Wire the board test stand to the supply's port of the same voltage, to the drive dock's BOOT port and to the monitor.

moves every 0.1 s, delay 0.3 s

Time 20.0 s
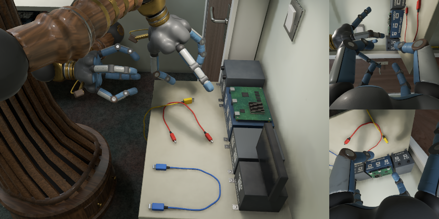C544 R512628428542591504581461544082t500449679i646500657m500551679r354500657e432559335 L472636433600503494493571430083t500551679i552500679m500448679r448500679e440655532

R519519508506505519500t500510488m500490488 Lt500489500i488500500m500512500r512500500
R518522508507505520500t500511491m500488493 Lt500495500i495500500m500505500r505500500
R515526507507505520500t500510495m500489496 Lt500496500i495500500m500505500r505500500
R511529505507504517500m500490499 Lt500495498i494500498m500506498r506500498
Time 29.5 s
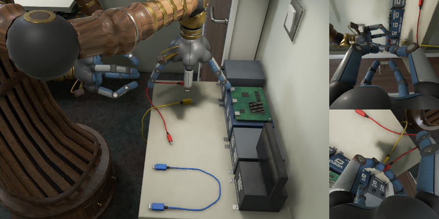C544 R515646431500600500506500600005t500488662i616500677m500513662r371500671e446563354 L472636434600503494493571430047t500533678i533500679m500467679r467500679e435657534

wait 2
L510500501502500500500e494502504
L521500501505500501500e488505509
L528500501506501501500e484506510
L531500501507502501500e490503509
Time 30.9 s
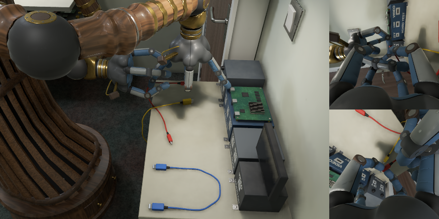C544 R515646431500600500506500600005t500488662i616500677m500513662r371500671e446563354 L499636433600506494491578438042t500533679i529500679m500471679r471500679e432657538

L500507500t500496500i496500500m500504500r504500500
L500502500t500495500
Li496500500m500504500r504500500
Lt500495500i496500500m500504500r504500500
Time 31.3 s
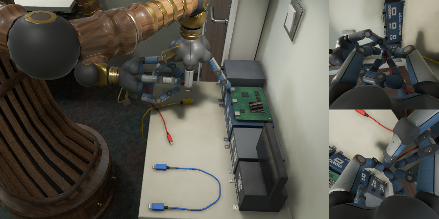C544 R515646431500600500506500600005t500488662i616500677m500513662r371500671e446563354 L505643432600506493491578438031t500526679i526500679m500474679r474500679e433657540

Lt500495500i496500500m500504500r504500500
L500501500t500495500i495500500m500505500r505500500
Lt500495500i495500500m500505500r505500500
Lt500495500i495500500m500505500r505500500
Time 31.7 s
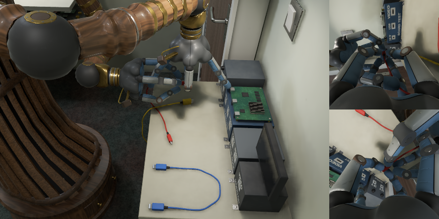C544 R515646431500600500506500600005t500488662i616500677m500513662r371500671e446563354 L506644432600506493491578438021t500520679i521500679m500479679r479500679e433657540

Lt500495500i495500500m500505500r505500500
L499500501t500499500i499500500m500505500r505500500
Lm500503500r505500500
Lt500501499m500500499r506500499
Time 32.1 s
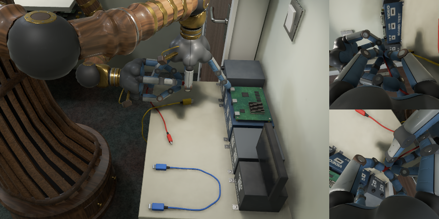C544 R515646431500600500506500600005t500488662i616500677m500513662r371500671e446563354 L506644432600506493491578438010t500514679i516500679m500484679r484500679e433657540

Lr507500499
Lt500495498i493500497m500507497r506500496
Lt500493497i490500495m500510495r508500494
hold
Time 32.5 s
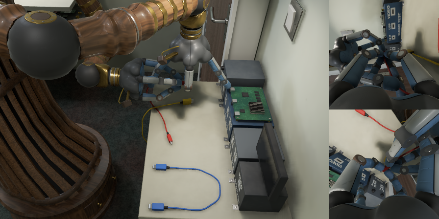C544 R515646431500600500506500600005t500488662i616500677m500513662r371500671e446563354 L506644432600506493491578438007t500514679i515500679m500487680r488500680e434657540

Lt500494497i492500496m499508496r508499495
Rt500509493m500485489 Li491500495m500509495r509499494
Rt500503498m500495497 Lt500493496i490500494m500510494r510499494
Rt500499500m500501500 Lt500492496i489500494m500511494r511500494
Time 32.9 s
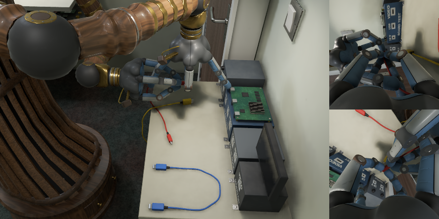C544 R515646431500600500506500600005t500488662i616500677m500513662r371500671e446563354 L506644432600506493491578438002t500512678i512500678m500490678r491501678e434657540

Rt500499500 Lt500491495i488500493m500512493r512500493
Rt500498499m500501499 Li487500492m500514492r514500492
Rt500498499m500502499
Rt500494500i505500497m500505500r497500498
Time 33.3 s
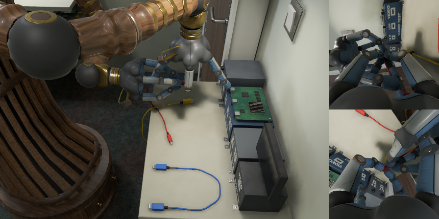C544 R515646431500600500506500600008t500486663i616500677m500514663r371500671e446563354 L506644432600506493491578438001t500511678i512500678m500490678r491500678e434657540

Rt500494500i516500491m501507500r492500494
Ri517500490m501505501r489500492
Rt500498500i520500487r490500492
Ri515500489r490500492
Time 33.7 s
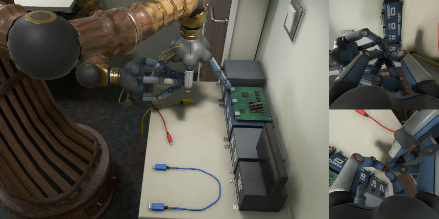C544 R515646431500600500506500600017t500481662i619500675m499518662r370500670e446563354 L506644432600506493491578438001t500511679i512500678m500491678r491500678e434657540

Ri511500492r494500495
R500500500i510500492r495500496
R503498500i510500492r495500496
R506496501i511500491
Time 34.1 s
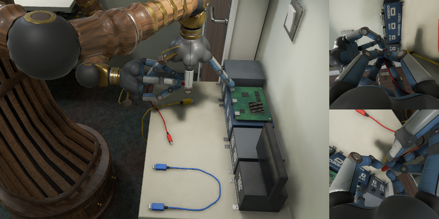C544 R515646431501600500506500600023t500478662i637500664m500522663r360500663e446563354 L506644432600507493490578438001t500511679i512500678m500491678r491500678e434657540

R507489501i510500491
R505480500i508500493
R501470500i507500493e503483503
R496464500i507500493e502478501
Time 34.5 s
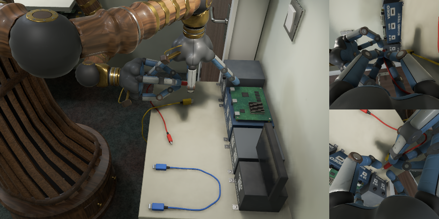C544 R518644431501600500506500600023t500478662i645500659m500522663r355500658e446563355 L506644432600507493490578438001t500511679i512500678m500491678r491500678e433657540

R492465500i504500496e499481497
R490471500i503500497e498485497 Le500499499
R493482501i496500504
R496493501i495500505
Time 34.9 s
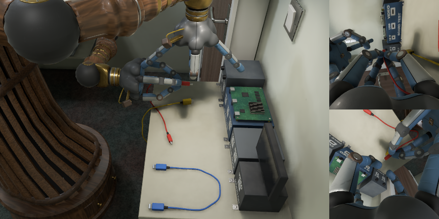C544 R518631431501600500506500600023t500478662i651500653m500522663r354500658e447556355 L506644432600507493491578438001t500511679i512500678m500491678r491500678e433657540

Ri495500505
R499500500
hold
hold
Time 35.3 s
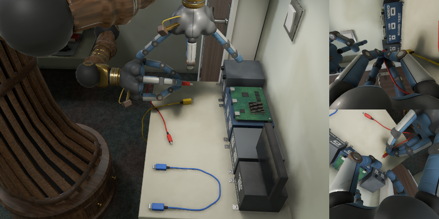C544 R515624431501600500506500600023t500478662i648500656m500522663r354500658e446551353 L506644432600506493491578438001t500511679i512500678m500491678r491500678e433656540

R496501490501503499500t500497501m500503500 L503501506498500502500
R492502478502507497500 L509501512496499505500
R487503465503512494500t500498500e473502462 L514502518494498509500
R483503457503515492500e466501457 L518503522492498511500
R482503453503516492500e461504456 L522504523491498512500e497501510
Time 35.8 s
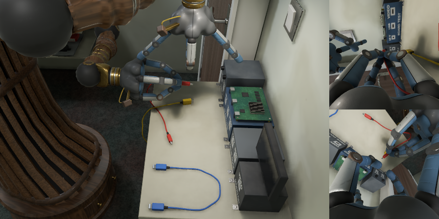C544 R515624430501600500508500600025t500478663i646500658m500522663r354500658e445551352 L507644433599508493490577437001t500511679i512500678m500491678r491500678e433656541

R483504454502516492500e459506459 L524505521491497512500e496499506
R484504454502516491500e459504463 L526508514491497512500e496499498
R483506454501516492500e458506467 L528513508491497511500e498503491
R483504454500517492500e458505470 L529515503494498508500
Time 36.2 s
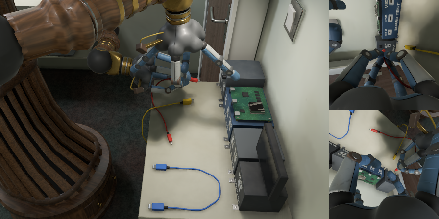C544 R509625412512599503529494596029t500476663i646500658m500524663r354500658e430553333 L515646442597523494480567429001t500511679i512500678m500491678r491500678e432657546

R483504457500516492500e460506475 L527516501497499505500
R487503467499512494500e471503483 L518512501498500502500
R492502479499508496500e483501491 L508506501
R496501492
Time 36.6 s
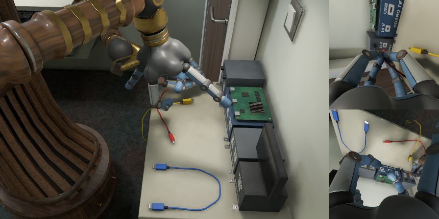C544 R502626391526596500551486585029t500476663i646500658m500524663r354500658e410555318 L528651446593537495474555421001t500511679i512500678m500491678r491500678e431657544

hold
hold
R500501501
L500501501
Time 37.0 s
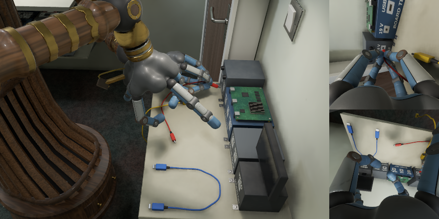C544 R498627380533594495560483578029t500476663i646500658m500524663r354500658e399556312 L533654445592539494473553420001t500511679i512500678m500491678r491500678e433657543

L502501501
L504501501500501500500
L505500501
L505500501
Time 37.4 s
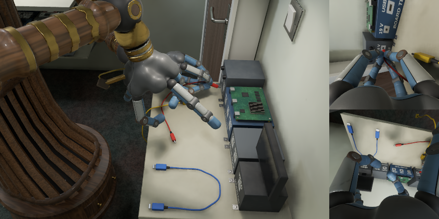C544 R498627380532594495560483578029t500476663i646500658m500524663r354500658e400556312 L533654446592539494473553420001t500511679i512500678m500491678r491500678e433657543

L503501501
L502502501
L502504501
L502507501
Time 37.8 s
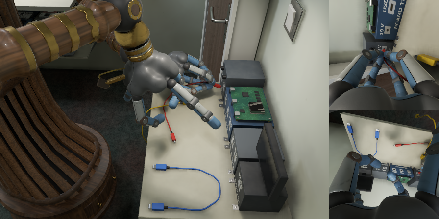C544 R498627380532594495560483578029t500476663i646500658m500524663r354500658e400556312 L536654445592539494472553420001t500511679i512500678m500491678r491500678e434657543

L502510501e500497500
L503511501e501496500
L505512501e502498500
R500501501 L506512502
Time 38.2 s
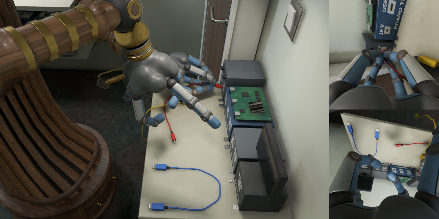C544 R498627380532594495560483578029t500476663i646500658m500524663r354500658e400556312 L536655445592539493472553420001t500511679i512500678m500491678r491500678e434657543

hold
hold
L505505503
hold
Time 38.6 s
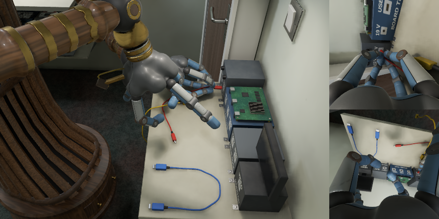C544 R498627380532594495560483578029t500476663i646500658m500524663r354500658e400556312 L536658445592538493472553420001t500512679i511497676m498491677r490502679e433656544

L506505503
L507505504
L509505505
L510505504
L509504503
L509504503
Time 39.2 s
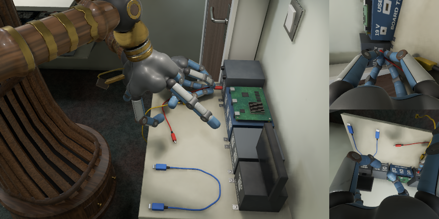C544 R498627380533594495560483578029t500476663i646500658m500524663r354500658e400556312 L536658445592538493472553420001t500512679i511497676m498491677r490502679e433656544

hold
hold
hold
L505504503
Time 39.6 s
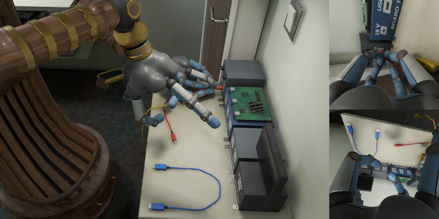C544 R498627380533594495560483578029t500476663i646500658m500524663r354500658e400556312 L537659445592538493472553420001t500512679i511498676m497491677r489502679e433656544

L502503502
L499502502
L497501501
hold
hold
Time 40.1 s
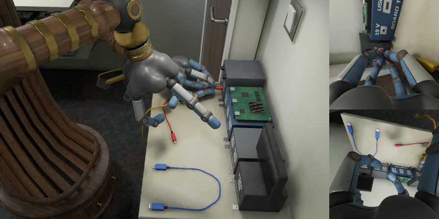C544 R498627380532594495560483578029t500476663i646500658m500524663r354500658e400556312 L537659445592538493472553420001t500512679i511498676m497491677r489502679e433656544

R498501499500506500500t500499500m500501500 Lt500490494
R498502495500512501500 Lt500494495i493502496m502507495r509498493
R498503492500518502500 Lt500502498i502502500m502496499r498498497
R497503490501522503500 Lt500508500i509503502m502489501r490498500
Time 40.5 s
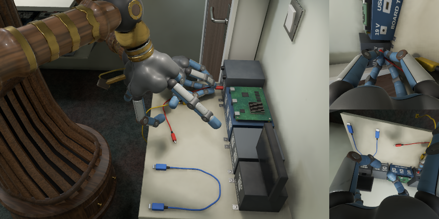C544 R498627380532594495560483578029t500476663i646500658m500524663r354500658e400556312 L537659445592538493472553420001t500512679i511498677m498491677r490502679e433657543

R497503488501524503500 Lt500509501i510503502m502488502r489499501
R497504487501525503500e508500504 Lt500504501i506501502m501493502r493500502
R497504488501525503500e509500505 L499499502t500503501i505500501m500494501r495500501e505498500
R498504488502525503500e508503504 L498497502t500502500i502500500m500497500e505497500
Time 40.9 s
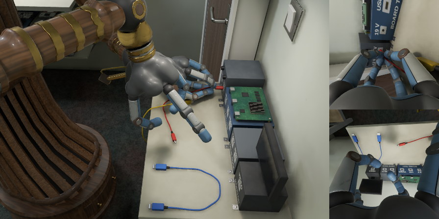C544 R497628376528595488579484560031t500475663i646500658m500525663r354500658e402557313 L537659445592539493472553420008t500515678i514499677m499488677r487500677e433657543

R498504488502525502500e506504503 L497493501e504497499
R497504488502524502500 L497489501e505498498
R496503488502524502500 L497483501e508497497
R497504488502525501500 L495478501t500503500i503500500m500497500r497500500e509497497
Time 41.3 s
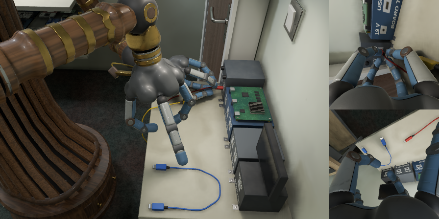C544 R496630370517597482596487524031t500475663i646500658m500525663r354500658e405558315 L536658445592539494472553420023t500521679i522500679m500478679r479500679e433656544

R498504487502525501500 L487477501t500509500i509500500m500491500r491500500e504498497
R497504487503524501500 L478479501t500511500i511500500m500489500r489500500e499501496
R496504488503524500500 L471484495501500497500e496503494
R496504487503524500500 L467488488502500494500e495504490
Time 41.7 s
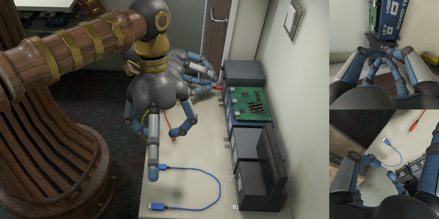C544 R495632364508598481598489485031t500475663i646500658m500525663r354500658e405561315 L535651445592539493472553420026t500523679i522500678m500477678r477500679e435656543

R497504487503524500500 L463490482503500493500e495504487
R497505487503525500500 L459491480503500492500e495503485
R497506488502525500500 L457492480503500492500e494504484
R497506488502524499500 L458493481503500492500e494504482
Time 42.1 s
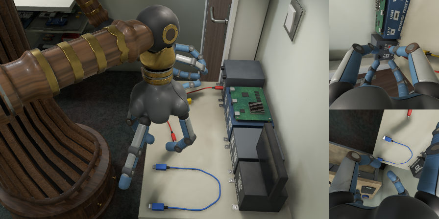C544 R493633358500599485586492449031t500475663i646500658m500525663r354500658e404564315 L523643443593535493473555421047t500534679i533500678m500467678r467500679e433657541

R498506488503524498500 L458494480503500492500e493504481
R497506488503524498500 L457496480503500492500e491504480
R496507489502524498500 L456498480503500492500
R497508490502524498500 L457499480503500492500
